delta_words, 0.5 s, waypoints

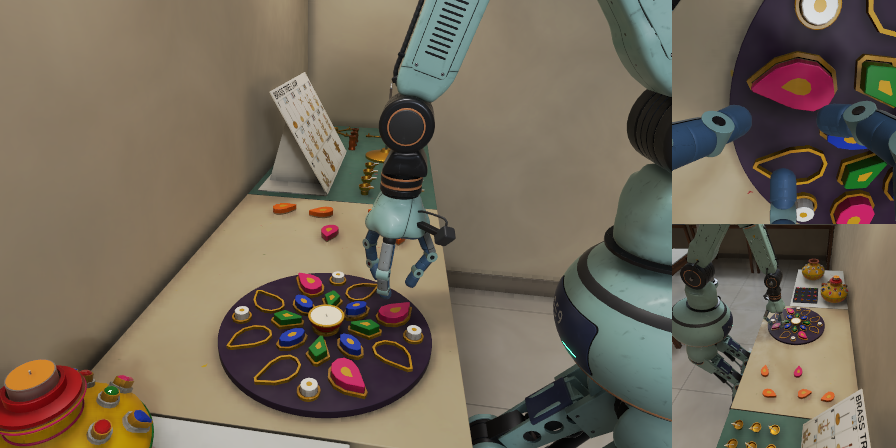R 100 383 611, 0 100 0, -99 0 -13, 46, tips 0 -31 146, 27 15 147, -27 15 147. Base. Camera 1209, 1 43 91, 100 -3 0

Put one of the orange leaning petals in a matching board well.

R left 53 up 7 away 191 ccw 2 open 2t500499501i501500500m500500500 B500500500
